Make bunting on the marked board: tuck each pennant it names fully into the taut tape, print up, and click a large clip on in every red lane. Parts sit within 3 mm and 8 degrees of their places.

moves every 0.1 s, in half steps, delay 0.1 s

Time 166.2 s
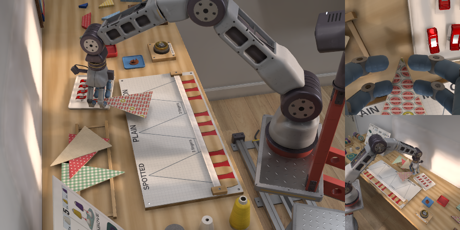C541 R440751557497600500511500599021t518477629i518514628m482521630r482479631e525650541

R563504559499464502500
R562504556500468500500
R557510552500474500500
R545516539501484503500
R534522527501492503500
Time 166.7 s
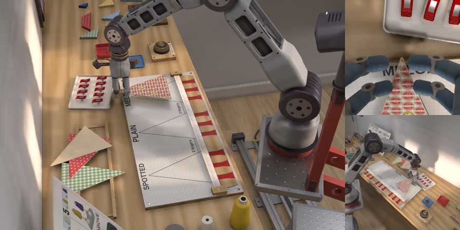C541 R456753572495600499482500598021t518477629i518514628m482521630r482479631e535642548

R522528515500496504500
R518532509498498508500
R513530504
R508520502498500504500
R503512499
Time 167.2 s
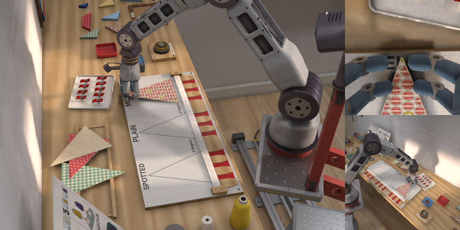C541 R461760575491600498480500598021t518477629i518514628m482521630r482479631e538641551

hold
hold
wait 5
R502500501
R506500501
R508500502
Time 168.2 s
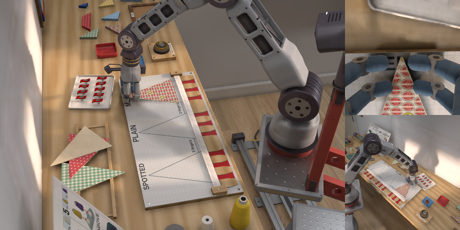C541 R462761575490599498480500598021t518477629i518514628m482521630r482479630e538641551

R511500501
R511502501500498500500
R511502501
R511502501502498501500
R511500501
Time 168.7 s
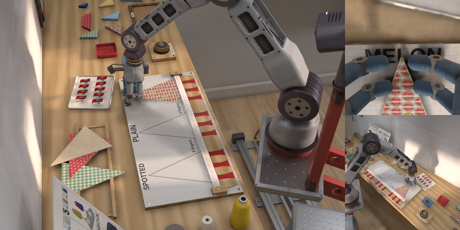C541 R465761575490599498479500598021t518477629i518514628m482521630r482479630e539640551

R511500501
R500500500
hold
hold
hold
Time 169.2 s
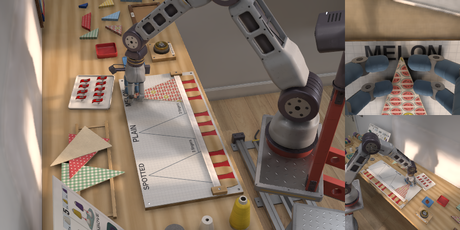C541 R465761575490599498478500598021t518477629i518514628m482521630r482479631e540639551

hold
hold
R498500499
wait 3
Ri500501500m500496498
Rt500497501i500506501m500500499r500500499
Rt500493502i500513502m500507500r500493500
Rt500491503i500516502m500511501r500489500
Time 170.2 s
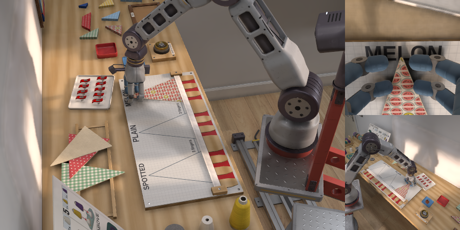C541 R465761575490599498478500598029t518474630i518519629m482522630r482478630e540639551

Rt500493502m500511501r500489501
Rm500506500r500493500
Rt500499500r500497500
Rt500500499i500502500
Ri500501500
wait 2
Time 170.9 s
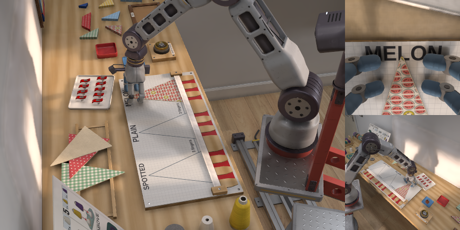C541 R465761575490599498478499598048t518468631i518532631m482532630r482468631e540639551

R492498498t500498503i500503504m500503504r500497504
R484492497t500494508i500506509m500506509r500494509
R490472497498500504500t500491512i500509512m500507511r500491512
R507454503498500508500t500490512i500510512m500507511r500490512
R540456510496498518500t500489508i500511508m500511508r500490508
R565474513493498523500t500489504i500511504m500512505r500490504
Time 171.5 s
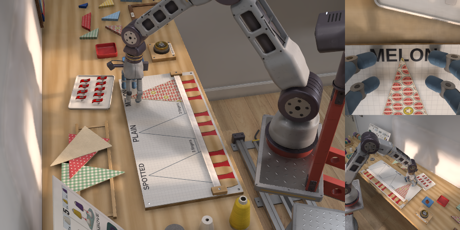C541 R464756575487599498478500598067t518459643i518542643m482540642r482458643e543637550

R575486516494498522500t500491501m500510502r500492501
R569496513497498516500t500495500r500495500
R550500511497500510500i500502500
R531500506497500505500
R514500502
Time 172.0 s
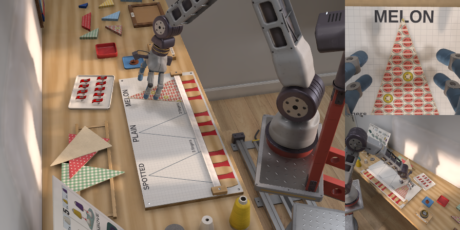C541 R480752578471595493477500597089t518447647i518552647m482552646r482447647e559628550

hold
hold
hold
R498508499
R500516500
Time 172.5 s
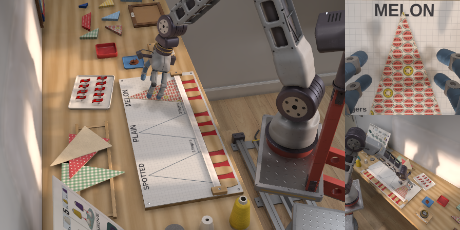C541 R481753579470595492477500597090t518447647i518553647m482553646r482447647e560628550

R500522500
R504522502
R512516503
R520508505502502501500
R524502505502504501500
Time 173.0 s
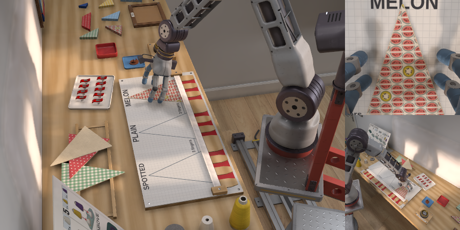C541 R483757579470595493477500597090t518447647i518553647m482553646r482447647e558629552

R522500506500506500500
R523500507
R526500506
R527500504
R527502504
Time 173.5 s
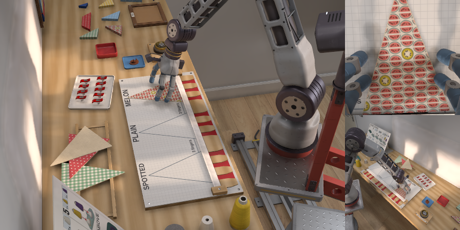C541 R490757581469595494480500598090t518447647i518553647m482553646r482447646e563627552

R527500504
R524500505
R518500504
R513500504
R512500503
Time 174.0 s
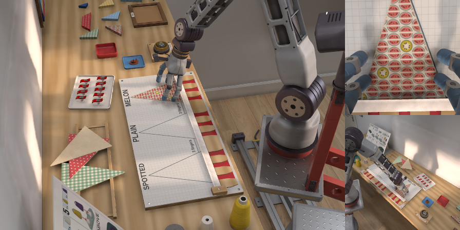C541 R496757582469595494480500598090t518447647i518553647m482553646r482447646e566626552

R511500501
R508500502
R506500501
hold
Rr500502500
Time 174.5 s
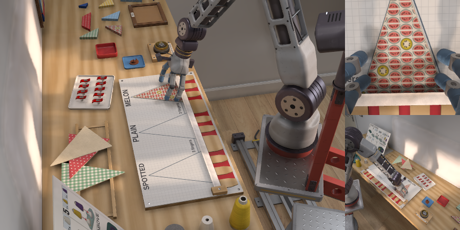C541 R498757582469595494480500598090t518447647i518553647m482554646r482446646e567625552

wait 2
R501500503m500498501
R500500504
Rr500503501
hold
Rm500497500
hold
R498500499t500501500i500499500m500500499r500501500
R490494497t500504500i500495500m500501500r500500499
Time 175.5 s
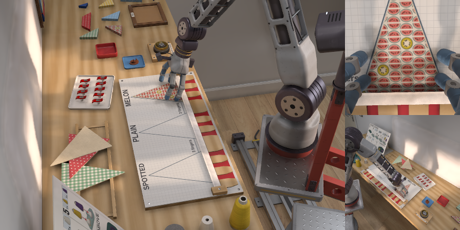C541 R498757583469595494480500598090t518447647i518553647m482554647r482446647e567625552

R477486493r500499500
R462472477500496500500i500495500r500499500
R448460460497490501500t500502500i500497500
R434466444496484500500
R422480436496480498500t500502500
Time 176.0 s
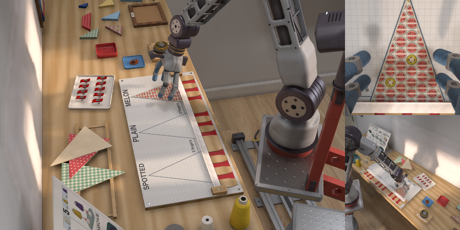C541 R490751578469595492476500597080t518451647i518547647m482555647r482445647e566625549

R416492429496478498500i500499500
R416496429496476498500
R415500428495474497500t500499500i500497500m500497500r500503500
R415500428495472497500t500507500i500485499m500485500r500515500
R416500429495472497500t500499500i500500499m500498500r500503500
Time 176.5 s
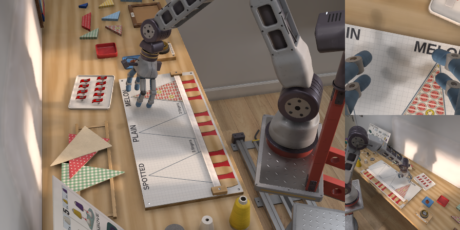C541 R469748559475595483457504590077t518453647i518546647m482555647r482446647e554630545

R416500429495474497500t500501500i500503500m500498500r500503500
R415500428495474497500t500495500i500506501m500499500r500501500
R415500428495474497500t500506500i500489500m500483499r500517499
R416500429496478498500t500499500i500502500m500500499r500501500
R418502430496482498500t500500499i500502500m500499500r500499500
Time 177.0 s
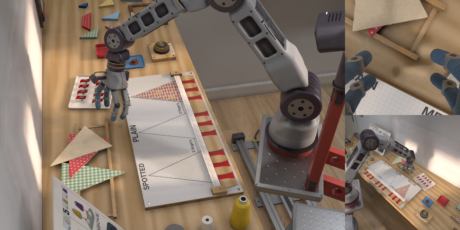C541 R444748537484595473434510575068t518456647i518539647m482541647r482460647e533643539

R428506437496486498500t500498500i500508500m500506500r500493500
R440512449498492499500
R457510464499496502500
R472510475
R485506489
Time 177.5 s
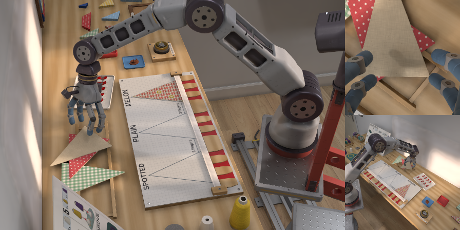C541 R429750523488595471428512568076t518454647i518546647m482545647r482455647e522653534

hold
R500498500
hold
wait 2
R500508500
R500514500
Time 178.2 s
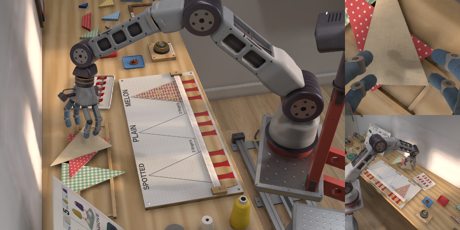C541 R427751523487595470428512568076t518454647i518546647m482545647r482454647e521654534

R502520501
R503522499
R505520498
R512512494
R514504493
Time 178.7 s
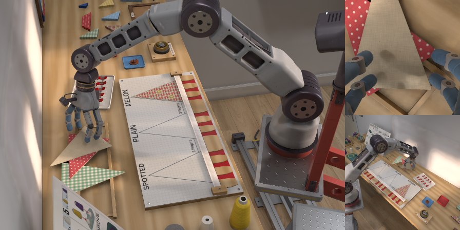C541 R428756522488595470428512568076t518454647i518546647m482545647r482454647e520655534

R518502491
R520502492
R521500492
R520500492
R520500490
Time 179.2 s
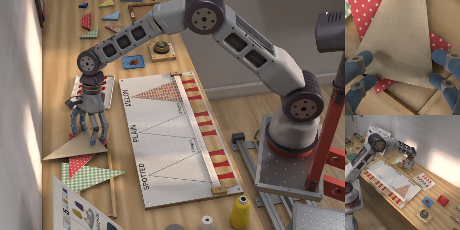C541 R433756520487595470428512568076t518454647i518546647m482546647r482454647e523651533

R520500490
R521498492
R521500492
R520500492
R520500492
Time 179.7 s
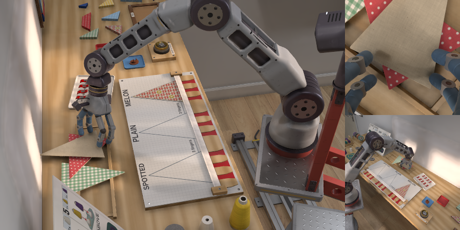C541 R438756518487595470428512568076t518454647i518546647m482546647r482454647e526648532

R520500492
R517500493
R512494494
R504482497
R497470501
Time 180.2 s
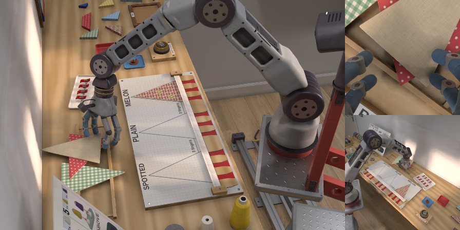C541 R443755516487595470428512568076t518454647i518546647m482546647r482454647e530644531

R495472502
R497480501
R500490500
hold
hold
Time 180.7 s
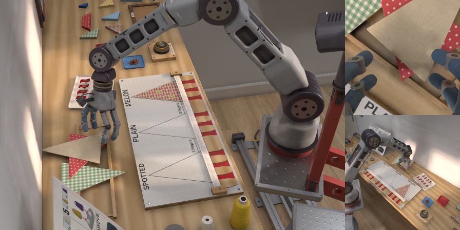C541 R442750516487595470428512568076t518454647i518546647m482546647r482454647e531643531

R495494497500502500500
R490488497500506500500
R485490495501514503500
R480496495501524503500
R475500492503530504500
